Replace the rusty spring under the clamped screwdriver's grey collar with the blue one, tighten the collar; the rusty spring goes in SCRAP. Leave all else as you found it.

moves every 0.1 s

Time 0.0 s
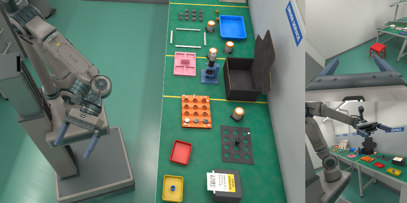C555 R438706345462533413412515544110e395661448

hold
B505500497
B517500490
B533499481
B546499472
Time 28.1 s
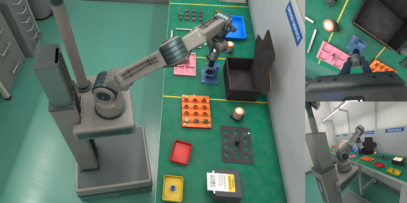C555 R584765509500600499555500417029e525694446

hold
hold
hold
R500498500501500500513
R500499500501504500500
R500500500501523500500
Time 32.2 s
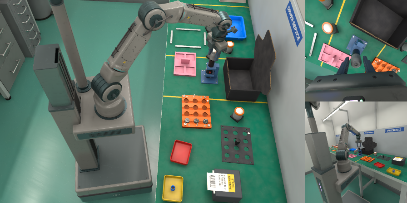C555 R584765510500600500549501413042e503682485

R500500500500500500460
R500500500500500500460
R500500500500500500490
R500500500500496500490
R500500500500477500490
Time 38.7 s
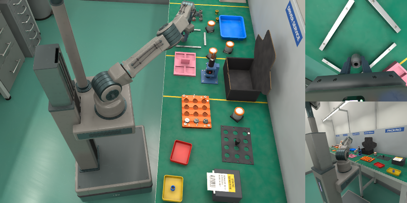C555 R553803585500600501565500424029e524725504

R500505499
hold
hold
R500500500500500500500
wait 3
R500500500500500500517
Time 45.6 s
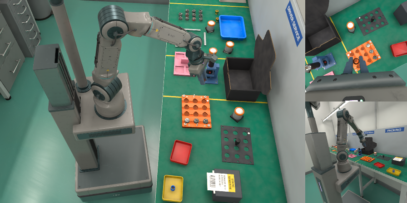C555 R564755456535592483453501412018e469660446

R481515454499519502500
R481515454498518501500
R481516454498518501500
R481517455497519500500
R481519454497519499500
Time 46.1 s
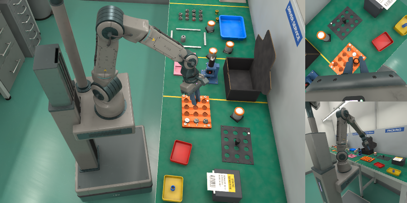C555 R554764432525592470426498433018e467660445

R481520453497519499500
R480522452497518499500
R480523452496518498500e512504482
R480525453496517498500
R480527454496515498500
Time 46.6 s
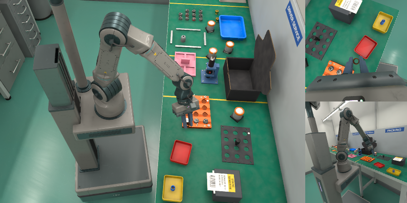C555 R544776406516589458408498461018e473662437

R483530458496513498500
R485532464497511498500
R490528476498508498500
R494522487498505499500
R497515495
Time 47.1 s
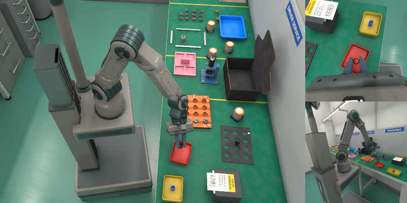C555 R538790390511587452403500477018e483667428

R499509498
R500505500
hold
R500502500
R500501500
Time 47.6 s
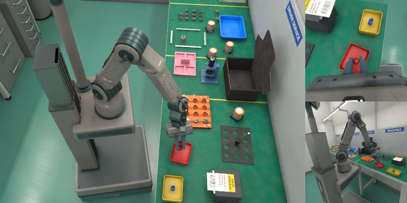C555 R537794390511587451402500478018e486668426

hold
hold
hold
R504510498
R507519496500500499500
R506520496
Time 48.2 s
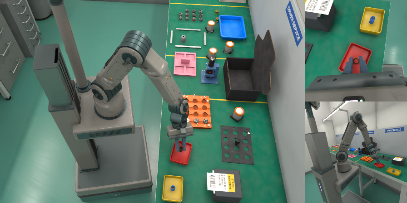C555 R539798389511587451402500478018e490670424

R502514499
R500508500
R500505500
R499503500
hold
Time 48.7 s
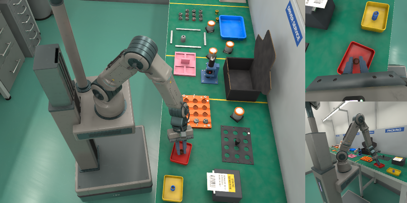C555 R539802388512587451402501478018e494673422

hold
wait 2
R500502500
R500503500
R500504500
R500500500
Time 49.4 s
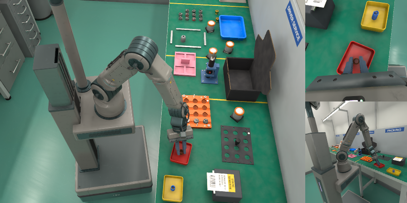C555 R539803389512586451402501478018e494673422

hold
hold
R500500500
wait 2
R500500500500500500513
hold
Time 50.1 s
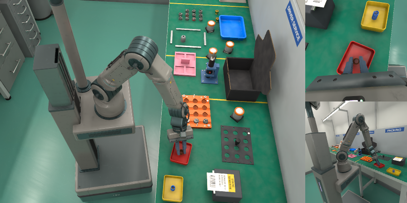C555 R539803389512587451402501478029e494673422

hold
hold
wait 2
R500489500
R500477498
R497468490
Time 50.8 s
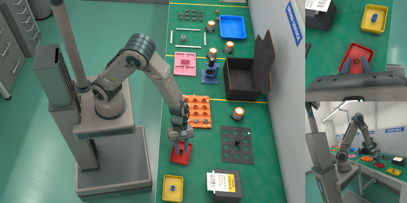C555 R539798388512587451402501478031e490671424

R493467479500499500500
R487472466500497500500
R483479457500497500500
R481487452500497500500
R481495451500496500500
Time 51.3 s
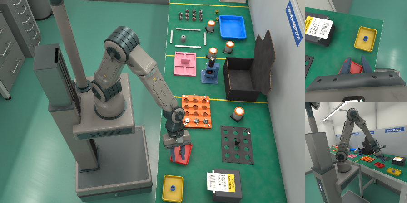C555 R532785370513587452403500474031e477665425

R482504454500496500500
R484511460
R489515473500499500500
R494516486500499500500
R498512495
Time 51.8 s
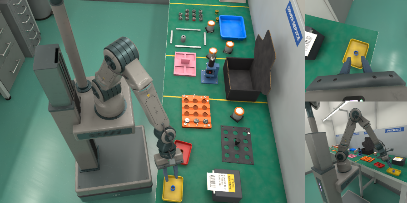C555 R525791353515587453405500470031e478669415

R500508499
R500504500
R500502500
R500501500
hold
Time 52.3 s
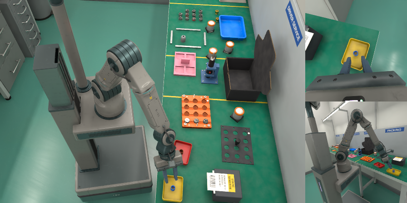C555 R525793352515587453405500470031e480670414

Re498500498
hold
hold
hold
R503508493499500500500
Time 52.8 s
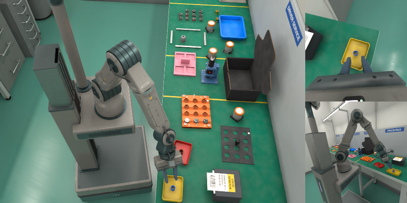C555 R525793352515587453405500470031e480670414

R505516486
R506519484
R504516488
R502511492
R501508495
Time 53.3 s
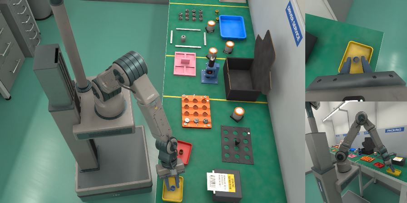C555 R527801346515586452405500470031e485676406

R501504497
R501502499
hold
hold
hold
R500500500500500500469
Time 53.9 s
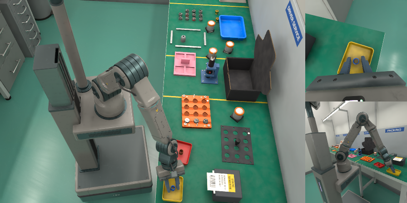C555 R528803345515586452405500470031e485677405

hold
hold
hold
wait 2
R500488500
R501475502500499500500
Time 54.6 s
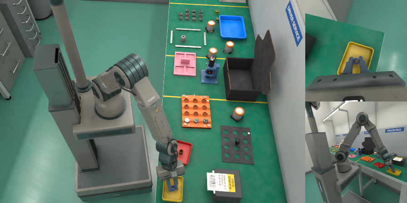C555 R528801345515586452405500470018e485676406

R504466512500497500500
R508465523501495501500
R513466535502493502500
R515469543502492502500
R517472548502491502500
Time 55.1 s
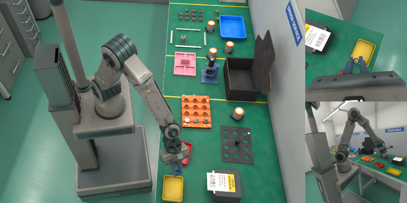C555 R532783359518587455408499461018e475666420

R517474549503490502500
R518475550503488502500
R518476550503488502500
R518478551503487502500
R519479551503486501500
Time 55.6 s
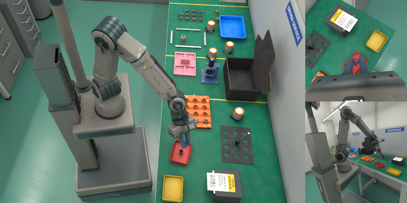C555 R541771383523590462417498445018e466661434

R519480552503486501500
R519481552502486501500
R520481552502485501500
R520481552502485500500
R519482553502485500500
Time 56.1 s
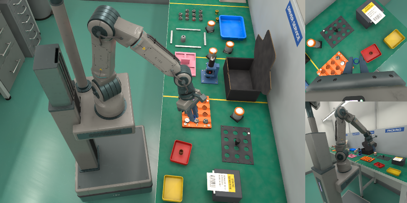C555 R551760413530591473436499423018e462659445

R519483553502485499500
R520484553502484499500
R520484553501484499500
R520485554501485499500
R519486554501485498500
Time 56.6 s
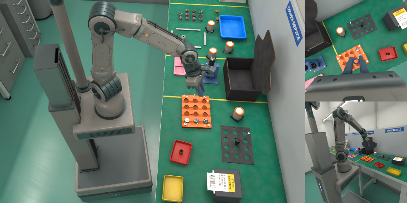C555 R560752439537591483458501409018e461659449

R519486554500485498500
R520487554500486497500
R520489554500487497500e519503489
R520490554500487497500
R520491554500487497500
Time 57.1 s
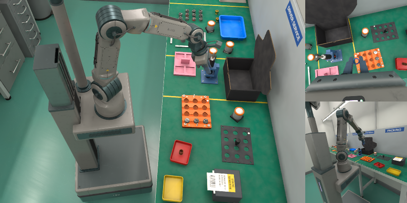C555 R572745470544590494484501401018e469660445

R520493556500487497500
R519496556500489497500
R519499555499490497500
R519505553499491497500
R517512549500492498500
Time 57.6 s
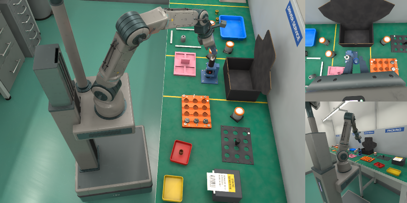C555 R582743499549587502504500400018e488666445

R512517535500494498500
R507519520500496498500
R503515508
R500510502500499500500
R500506499
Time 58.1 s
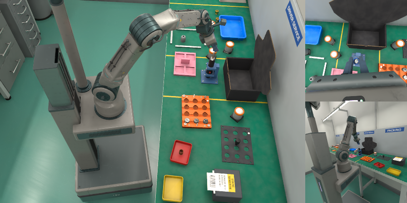C555 R585751510550586506511500401018e498670448

R500503499
R500502500
hold
hold
R500500499
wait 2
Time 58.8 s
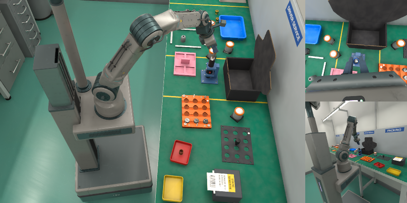C555 R585752510550586506511500401018e498671448

hold
R500508499
R500517499
R500522499
R499521500500500499500
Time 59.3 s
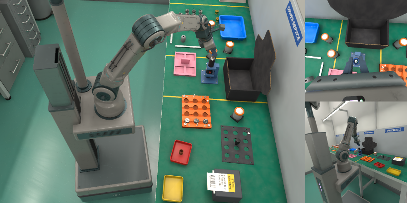C555 R586759509550586505511500401018e500672449

R499517500
R500512500
R500508499
R500505500
hold
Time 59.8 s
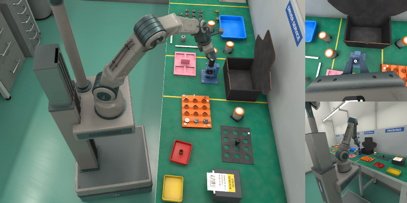C555 R585764509551586506511500401018e501673450

R500502500
hold
hold
R500500500
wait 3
R500500500500500500516
hold
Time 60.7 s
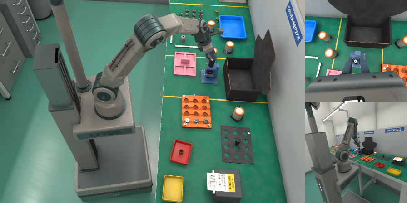C555 R585764509551586506511500401022e501673450

hold
hold
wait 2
R500489500
R500478501
R498470504500499501500
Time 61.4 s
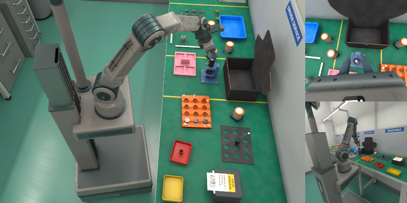C555 R585758510551586506511500401034e500672450

R496470510499498502516
R490476525498496504500
R484485540496495505500
R481496549495493507500
R479504551495492508500
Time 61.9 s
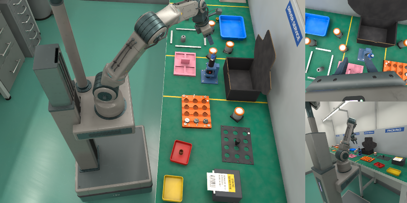C555 R578750527542591505521495402050e502673455

R479510551495491508500
R479513551495490508500
R479517550495489509500
R479520548496489510500
R479522548496489510500
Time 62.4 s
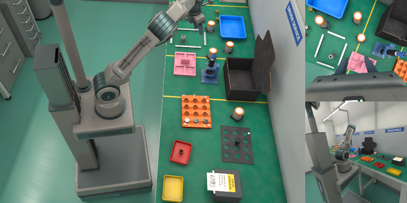C555 R568757551528596503537492408050e514685472

R480524547497489510500
R481528545497489509500
R482530543498489509500
R482534541498489509500
R484537537498490508500
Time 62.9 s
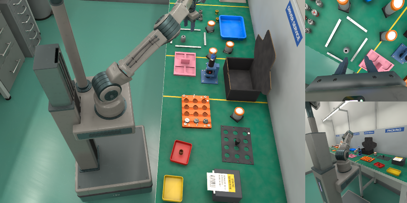C555 R557774577508600501558496419050e520704493

R486540531499492506500
R489540524500494505500
R494533514500495504500
R498524506500497503500e505519506
R499515502e504511501
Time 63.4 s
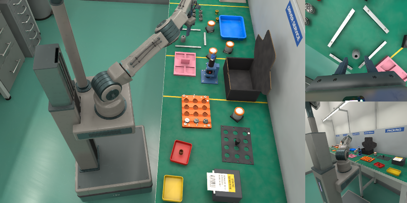C555 R553791585500600500565500424050e522720504

R499509500e503505499
R500505500
hold
R500501499
hold
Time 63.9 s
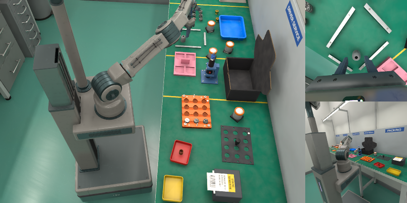C555 R553793586500600500565500424050e522721504

R500500500
hold
hold
hold
R500510499500499500500
R500520499
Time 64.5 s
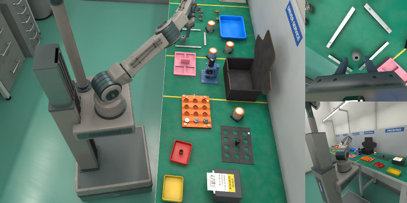C555 R553793586500600500565500424050e523722504

R500524499
R500519499
R500513500
R500508500
R500505500
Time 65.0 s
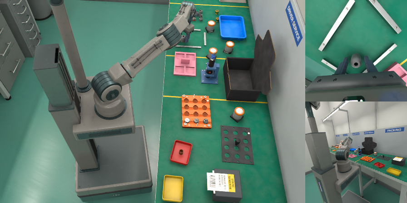C555 R553803585500600500566500425050e524726505

R500503500
hold
hold
hold
R500500499500500500460
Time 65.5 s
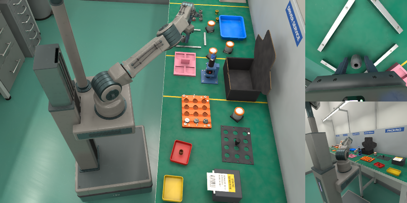C555 R553804585500600500566500425046e524726505

R500500500500500500460
R500499500500500500469
hold
hold
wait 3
R500489500
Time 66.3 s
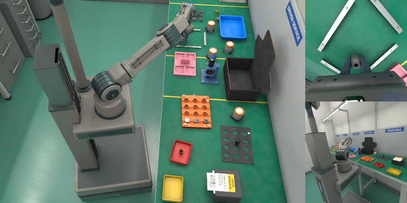C555 R553804585500600500566500425029e524726505

R500477499
R502465495
R505460489500501500500
R509458479
R511459471500502501500
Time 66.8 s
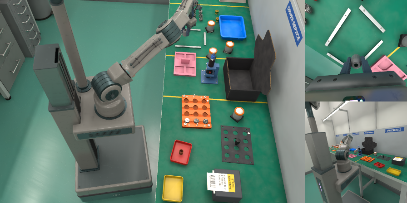C555 R555787581501600500565500424029e523716500

R514461464
R515464461500502500500
R516466460500502500500e504476464
R516467459500503500500e503479465
R518470457
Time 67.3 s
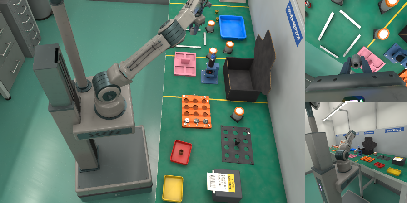C555 R563768561501600501562500422029e525702481

R517471456500503501500
R518473456
R518474455499503500500
R518476454
R518477454500502500500
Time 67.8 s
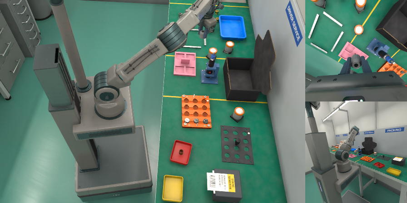C555 R572755540500600500559500419029e523693464

R519481453500503500500
R519484452
R518492453500502500500
R517499457
R512508471
